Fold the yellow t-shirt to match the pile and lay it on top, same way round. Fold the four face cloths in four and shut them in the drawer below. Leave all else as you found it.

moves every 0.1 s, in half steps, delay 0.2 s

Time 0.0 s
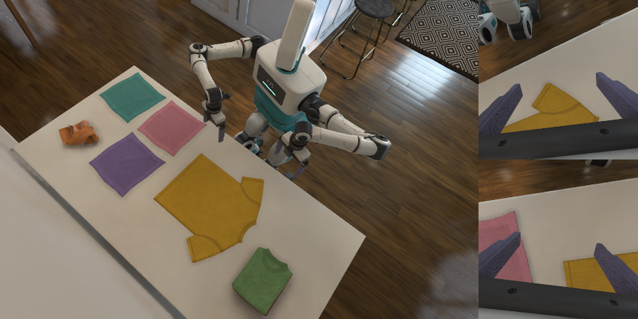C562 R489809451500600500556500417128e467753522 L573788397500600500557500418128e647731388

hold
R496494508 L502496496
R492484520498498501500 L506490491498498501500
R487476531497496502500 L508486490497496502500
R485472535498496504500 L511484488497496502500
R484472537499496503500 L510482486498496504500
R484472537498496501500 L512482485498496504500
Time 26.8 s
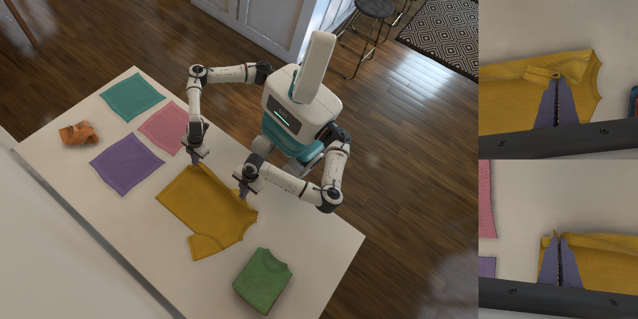C562 R467822410498600496578499437003e470757487 L522809361495599490576498436003e595746340

R486510483510500493500 L465526459507506493500
R487512485510500493500 L470530463505506494500
R488514486510500493500 L473532468507504496500
R489514488510500493500 L478536471507504496500
R490514490510500493500 L480536475507506496500
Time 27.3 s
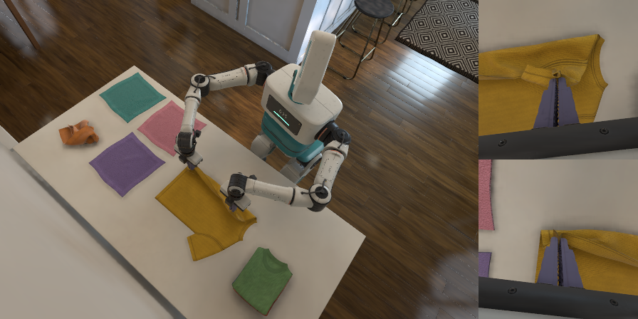C562 R464825406506600507578500438003e474758474 L513815350501600499573498432003e586751344

R494516492510500493500 L484536480507504496500
R496516493508500494500 L487536485505504494500
R497514495507500496500 L490536490505504494500
R498514497507500496500 L493534493507504496500
R499514498508500494500 L496532493505504497500
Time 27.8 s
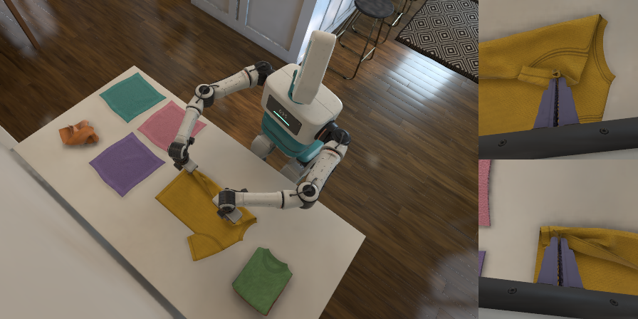C562 R462829403513598516578499438003e480761462 L508825344507600506570499429003e578757349

R499512498507500496500 L498528497503502498500
R500508500 L499518498502502499500
hold
hold
hold
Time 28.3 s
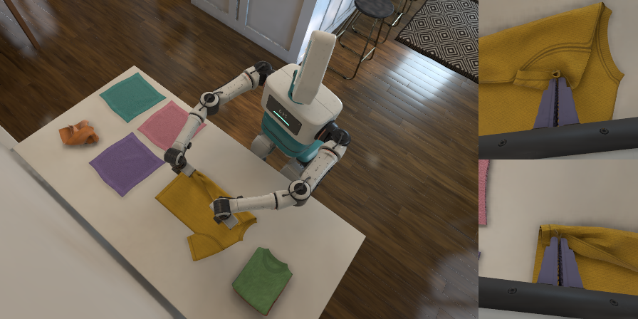C562 R462832403516597520578500438003e484762457 L507832343510599510568500427003e574761351

hold
hold
L501500502
R502502503 L505502504 B502500500
R507502507 L507502507 B505500500
R511502509502500499500 L510502508 B508500500
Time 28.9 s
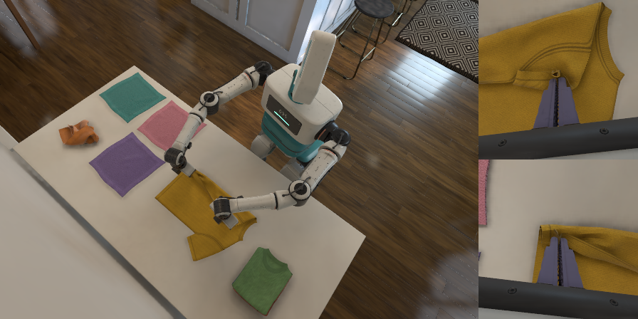C562 R462832403516597520578500438003e483762457 L508832343510599510568500427003e575761350

R515500512 L515500512 B510500500
R517500515 L517500515 B511500500
R518502516 L518500516 B512500500
R522502519 L521502517501500497500 B514500500
R523502520 L522502519e518492488 B515500500
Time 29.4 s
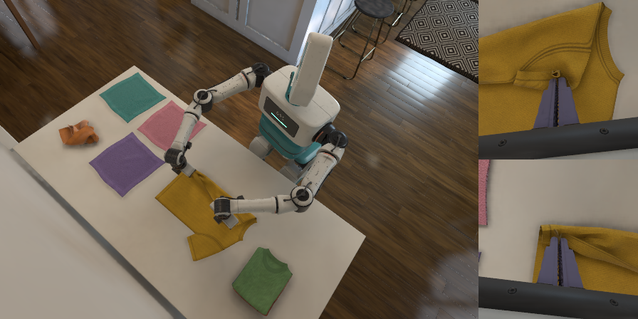C562 R462832403516596521578500438003e474762460 L508832343510599509568500427003e576760343

R522502519 L523502520 B515500500
R522500519 L523500520 B515500500
R522500519 L522500519 B514500500
R521502517 L520500518 B513500499
R518500516 L518500516 B512500499
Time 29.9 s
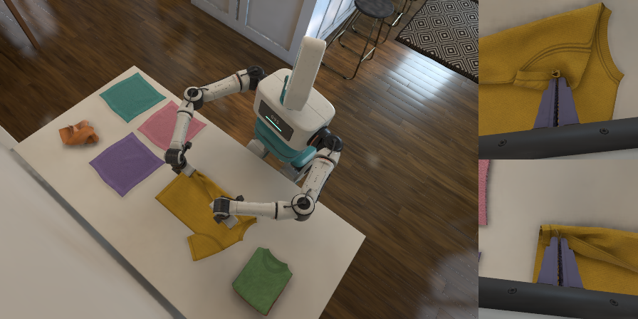C562 R462832403516596521578500438003e464763463 L508832343511599509568500427003e576759334

R516500513 L516502513 B511500500
R512502511 L514502510 B509500500
R510500508 L510500508 B506500500
R506500505 L506500505 B504500500
hold
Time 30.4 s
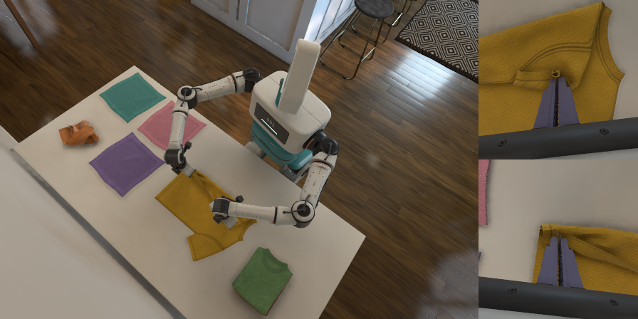C562 R462832403517596521578500438003e458763464 L507832343511599510568500427003e575759329

hold
hold
R500496500502500499500 L500494500503500498500
R501494502503500498500 L501486502505500494500
R502492503505500497500 L502482503507500493500
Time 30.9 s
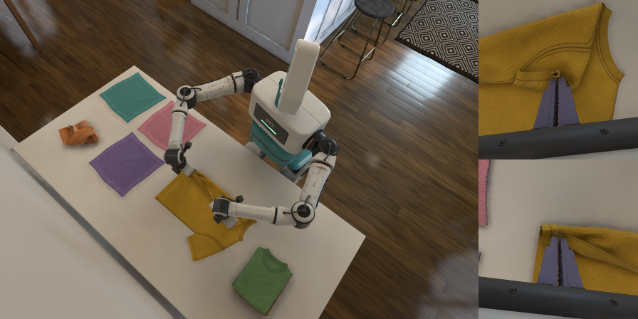C562 R462832403517596521578500438003e458763464 L507831343512599511568500427003e574759329

R502490506507500496500 L503482505509500492500
R504490507508500494500 L506484505509500489500
R506492508508500494500 L507486507509500489500
R507494510508500494500 L508490509510500490500
R506496513508500494500 L508494509510500490500
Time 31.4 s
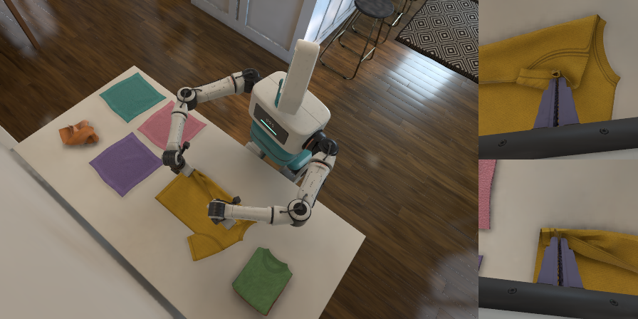C562 R463829405522593528578500438003e459763461 L509826345521596520569500427003e570758331

R508502512508500494500 L508502509511500488500
R507504510508500494500e504494492 L508508509509500489500
R504506507507500496500e504492492 L507512507509500489500
R503504505505500494500e505496489 L506514505509500492500
R502508506505500494500 L502516503507500493500
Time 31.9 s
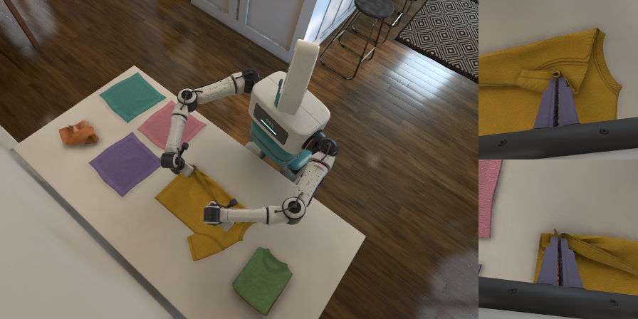C562 R465830407527590534578500438003e460762458 L511828347531591529569500427003e566761333

R501508502505500497500 L501514502505502494500
L501508502
L500504500502500499500
R499500503
L500500500
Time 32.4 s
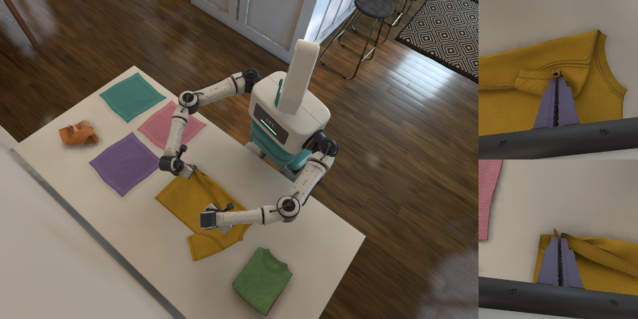C562 R465831408529588537578500438003e461763456 L511830347534588533569500427003e563763336

hold
hold
R498502501 L503500498
R497502502 L508500494
R495502503 L510502493
R495502503 L510502493499500498500
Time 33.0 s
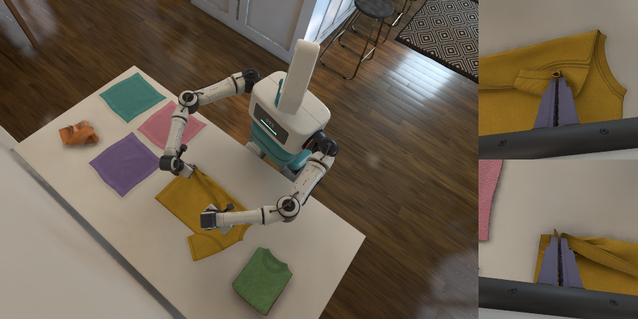C562 R465831408529588536578500438003e461763457 L512830347534588532568500427003e564763335

R495502503 L511502495
R495502503500502500511 L509502496499500498511
L505502497
L503502498500500500500
L502502499
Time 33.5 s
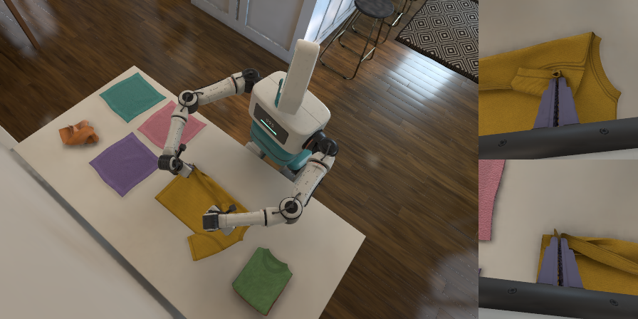C562 R463831409530588536577500437003e460763457 L514831346535588532569500427003e565763334

R499500498 L499502498
R493502493498498504500 L493502493497500502500
R488502486495498506500 L490502485495500506500
R486500483493500504500 L486500483493500507500
R485500481493500504500 L485500481493500507500
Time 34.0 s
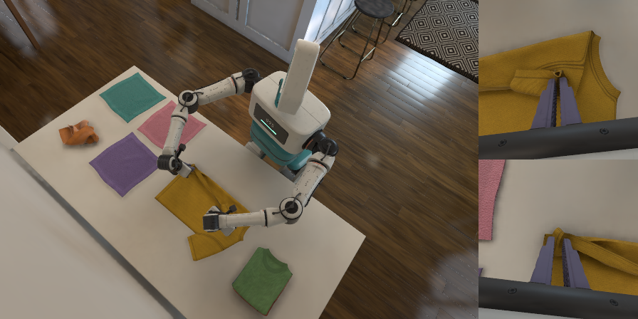C562 R462831408528589535578500437014e460763457 L514831344533589531569499427014e566763334

R483502482492500506500 L485502481493500507500
R483502482493500507500 L485502481495500506500
R484500484493500507500 L485500481495500506500
R486500483492500506500 L485500481493500507500
R486500483492500506500 L485500481493500507500
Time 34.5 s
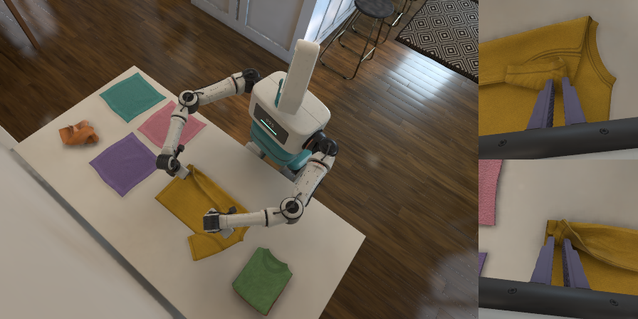C562 R458832403523593529578500437014e461762456 L510831339527593525569500427014e565762334

R483500482493500504500 L486500483495500506500
R483502482493500504500 L486502483495500506500
R486502483493500507500 L485502481493500507500
R486500483493500507500 L485500481493500507500
R484496484492500506516 L486496483493500507516
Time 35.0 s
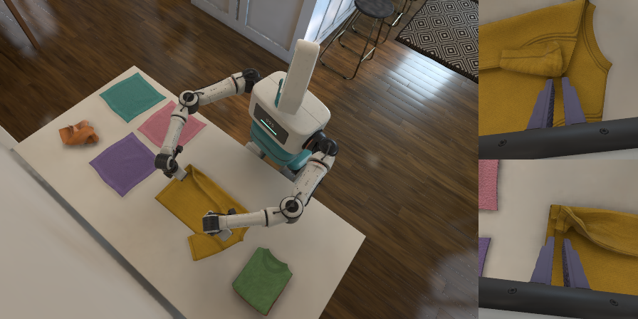C562 R453832398518596522578500437014e461761455 L505832334521596519569500427014e565761334

R486484483490500507500 L487484487491500508500
R487470485488500511500 L489470491491500511500
R487462485488500511500 L489462491489500512500
R487462485488500511500 L487462492489500512500
R487462485487500509500 L487462492489500512500
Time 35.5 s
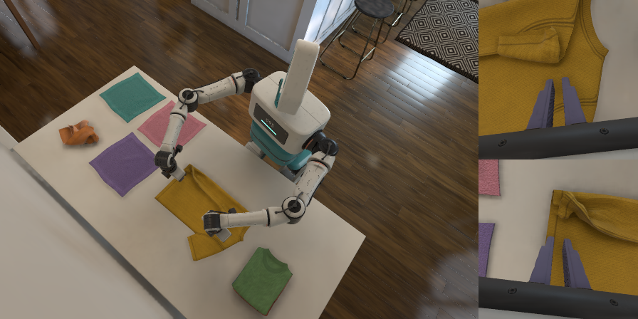C562 R450827394511598514578500437030e460757458 L502827330513598512569500427029e568757332

R488462486487500509500 L489464491489500512500
R489462483488500511500 L489462491490500510500
R490466485490500510500 L490466492491500508500
R494478492493500504500 L494478495495500506500
hold
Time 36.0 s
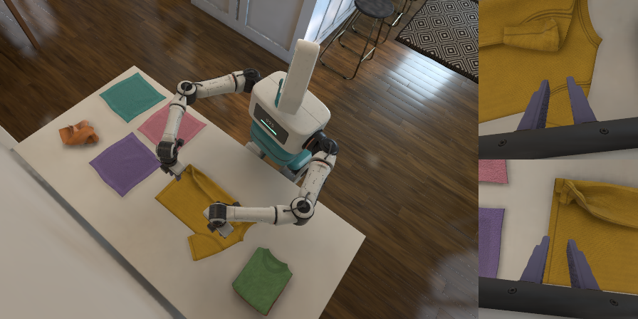C562 R447817390501600502578500437030e458752463 L499816328502600501569499427030e573751330

hold
hold
R515504519498500501470
R533506538497500502500
R538506545495500503500
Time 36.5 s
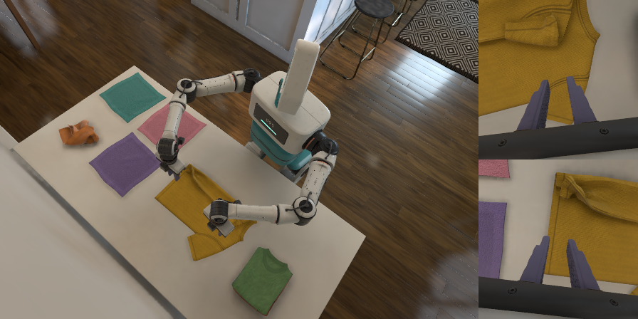C562 R448816392499600499578500437030e457751465 L498815327500600500569500427030e573751330

R539506543495500503500
R539508543497500502500
R539508543498500501500e493496546
R539506543498500501500
R539506543497500502500
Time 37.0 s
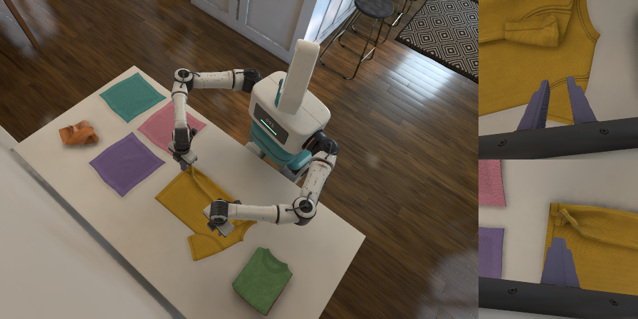C562 R458817403496600495578500437000e454752481 L498815328500600500569500427030e573751330

R535510541497500502500
R533514538497500502500
R529520531497500502500
R522526526497500502500
R519530521497500502500
